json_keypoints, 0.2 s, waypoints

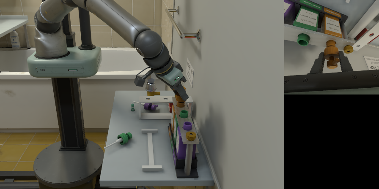R 507 558 177, -26 50 -83, -89 -45 1, 35. Camera 1324 417 572, -90 1 -44, 1 100 0
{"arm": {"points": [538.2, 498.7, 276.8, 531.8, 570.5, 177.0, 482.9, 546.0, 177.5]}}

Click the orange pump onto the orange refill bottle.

{"arm": {"points": [538.0, 498.7, 262.8, 527.5, 568.3, 163.1, 487.2, 548.2, 163.4]}}
